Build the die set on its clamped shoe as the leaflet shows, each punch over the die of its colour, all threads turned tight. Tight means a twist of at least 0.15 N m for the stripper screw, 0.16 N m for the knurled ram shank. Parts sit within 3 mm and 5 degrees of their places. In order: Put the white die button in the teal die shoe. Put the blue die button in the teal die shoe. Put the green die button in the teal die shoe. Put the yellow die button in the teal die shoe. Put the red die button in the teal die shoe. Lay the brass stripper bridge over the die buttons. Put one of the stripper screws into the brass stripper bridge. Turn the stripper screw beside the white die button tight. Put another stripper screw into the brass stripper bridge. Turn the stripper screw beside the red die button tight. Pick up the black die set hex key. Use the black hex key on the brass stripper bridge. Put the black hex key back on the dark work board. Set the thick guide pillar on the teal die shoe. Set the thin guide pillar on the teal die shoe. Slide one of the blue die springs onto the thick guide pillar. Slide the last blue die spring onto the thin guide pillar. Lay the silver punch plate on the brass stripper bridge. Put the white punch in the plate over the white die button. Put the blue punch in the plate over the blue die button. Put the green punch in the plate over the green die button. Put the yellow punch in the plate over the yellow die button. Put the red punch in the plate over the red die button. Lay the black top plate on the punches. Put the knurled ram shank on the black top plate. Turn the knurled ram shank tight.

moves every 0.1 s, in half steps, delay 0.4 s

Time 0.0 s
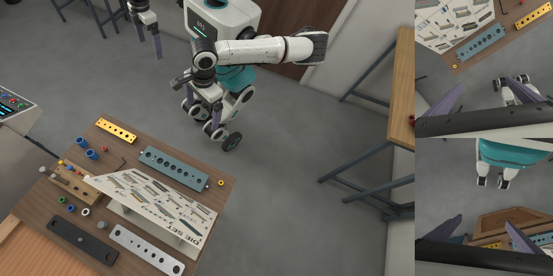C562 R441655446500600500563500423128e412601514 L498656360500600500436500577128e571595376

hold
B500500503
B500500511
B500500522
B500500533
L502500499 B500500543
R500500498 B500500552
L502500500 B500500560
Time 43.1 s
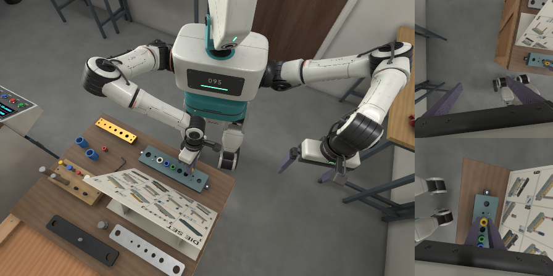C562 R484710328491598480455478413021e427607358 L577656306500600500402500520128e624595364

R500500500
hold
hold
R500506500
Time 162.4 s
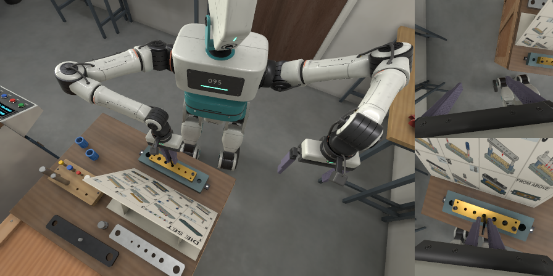C562 R467710338509599485405513530009e393629376 L577656306500600500402500520128e623595364

hold
R500490500
R498480501
R497466505
R496454509
R496444509e493472519
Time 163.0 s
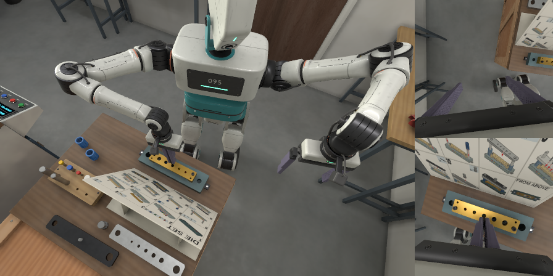C562 R466710338508599485405512530005e393629376 L577656306500600500402500520128e623595364

R494444509502498500500e493472519
R489460512505486503500e497484512
R480480514510470509500e499490506
R471490518513452515500
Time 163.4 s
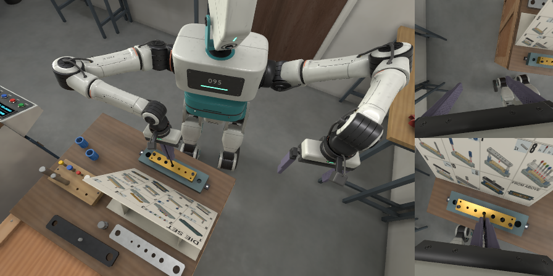C562 R466702339509598485405513530005e392626378 L577656306500600500402500520128e623595364

R464494522516440520500
R459498523515436524500
R457502523512434526500
R458506521508434527500
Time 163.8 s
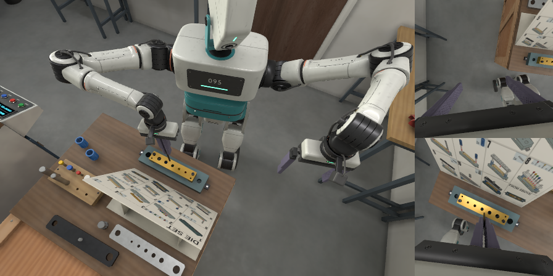C562 R462694342506599491401508514005e391622381 L577656306500600500402500520128e623595364

R461508517504438526500e508490494
R468510513503450521500
R480510507501466515500
R489508503500484508500
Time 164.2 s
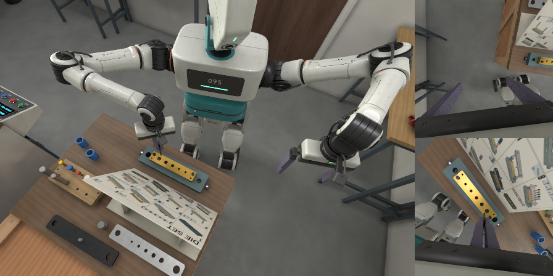C562 R453694347490599500406491466005e393621379 L577656306500600500402500520128e623595364

hold
R500500500500500500500
hold
hold
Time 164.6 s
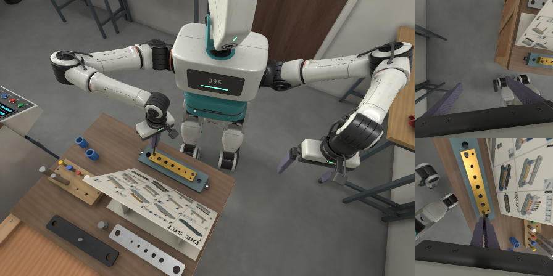C562 R447696349476597496425479437005e394620378 L577656306500600500402500520128e623595364

R502506500
R502510500
R500508500
R500506500
R502504500
R504504501
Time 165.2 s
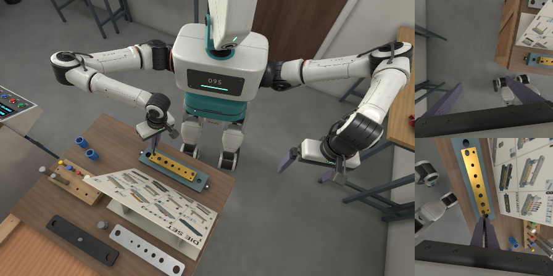C562 R447697349476597496425479437005e394621378 L577656306500600500402500520128e623595364

R506504501
R504504501500500498500
R500504500501498488500
R494504499503498478500
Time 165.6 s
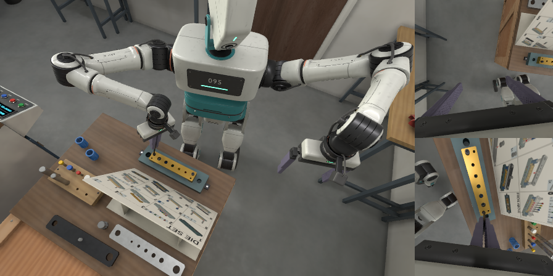C562 R448698350476597496425479437005e394621377 L577656306500600500402500520128e624595364

R490506498504500474500
R490508498504500476500
R494510499502500484500
hold
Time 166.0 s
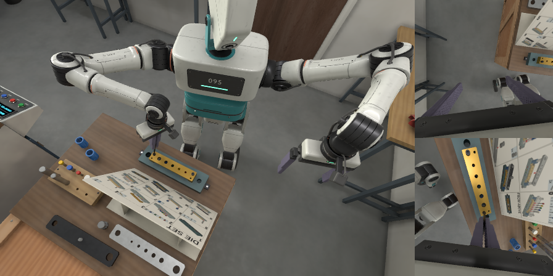C562 R447698350479598496425482437005e393622378 L577656306500600500402500520128e623595364

hold
hold
R502510499500510498500
R504510499500522498500
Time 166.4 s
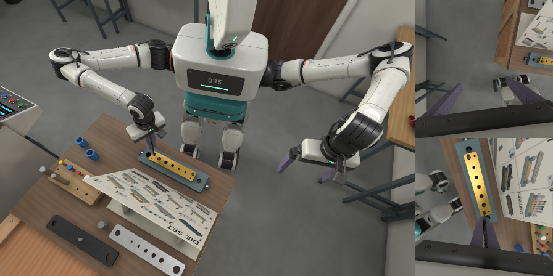C562 R445698349492600498423493437005e386626388 L577656306500600500402500520128e624595364

R504510499500528498500
R504506499500528498500
R502504499500528498500
R502504499500528498500
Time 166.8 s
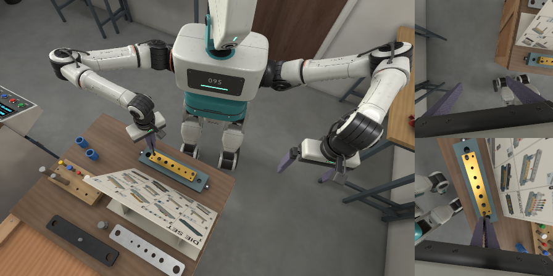C562 R446698349492600499419493441005e386626388 L577656306500600500402500520128e624595364

R502504499499528498500e502496500
R502504499499528498500
R502504499500522498500
R502504499500516500500
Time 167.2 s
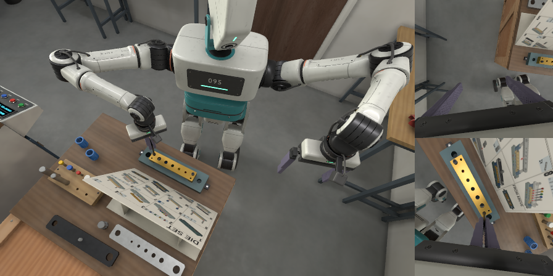C562 R446698349492600501409493459005e387626387 L577656306500600500402500520128e623595364

R502504499500514500500
R502504499500514498500
R500500500500500500500
hold
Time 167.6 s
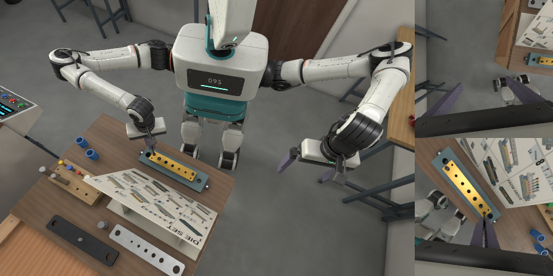C562 R446698349493600502404494473005e387625387 L577656306500600500402500520128e623595364

hold
hold
hold
R496500499498498491500
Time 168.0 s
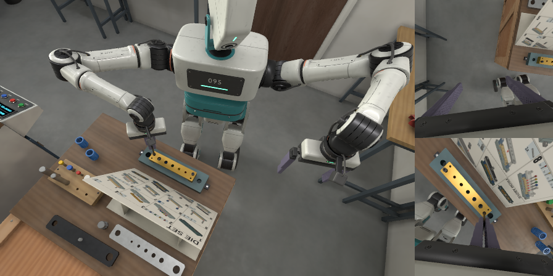C562 R446698349493600501403493476005e387625387 L577656306500600500402500520128e624595364

R492498500497496485500
R494496501498496489500
R498494500499494498500
R500494500500494500500
R500496500500494500500
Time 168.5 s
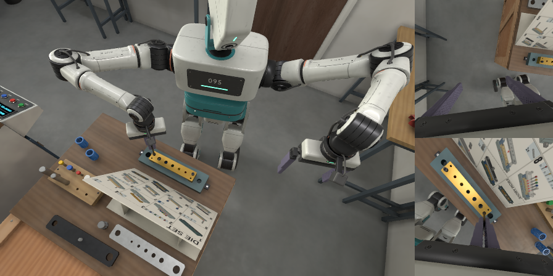C562 R446698349495600501403496475005e386626389 L577656306500600500402500520128e624595364

R498498500
hold
hold
hold
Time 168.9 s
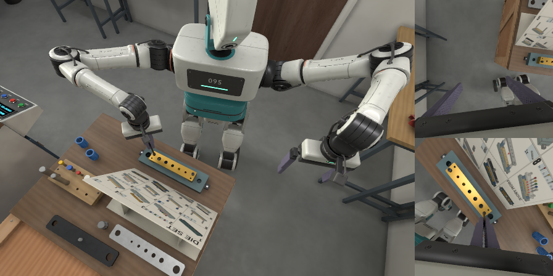C562 R445697349500600500404500471005e384628392 L577656306500600500402500520128e624595364

R500496500
R500492500
R500490500
R504488499500498500500
R518486492501494502500
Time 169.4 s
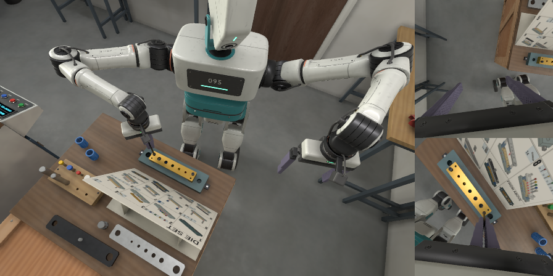C562 R445697349500600500405500470005e384627393 L577656306500600500402500520128e624595364

R537486484501488506500
R560490473502480511500
R576492465502472511500e572466406
R586496461501470513500e587466406
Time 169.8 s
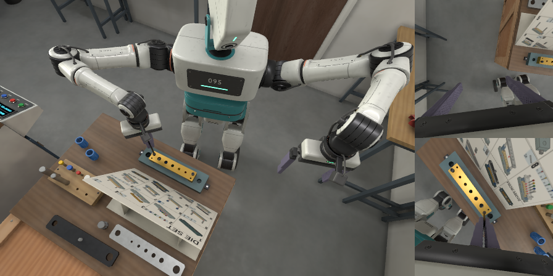C562 R446694349500600500405500469005e384627392 L577656306500600500402500520128e623595364

R587500457499470512500
R587502457497470512500
R587504457497470512500
R586508459495470511500
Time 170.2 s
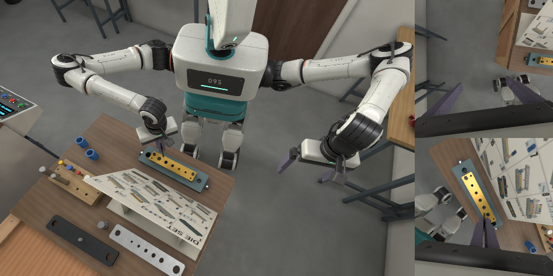C562 R459692342492600501412493453005e395621376 L577656306500600500402500520128e623595364

R581512462496472509500
R561514470496478507500
R538516480497486505500
R517510490
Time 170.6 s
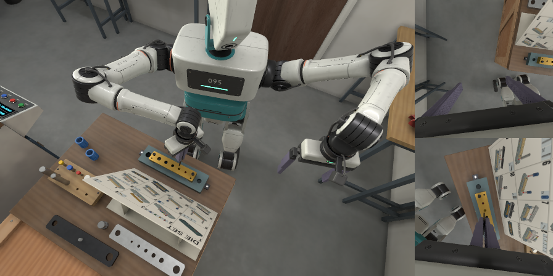C562 R479693333482598497426484435005e417617358 L577656306500600500402500520128e623595364

R505504497
hold
hold
R500504500
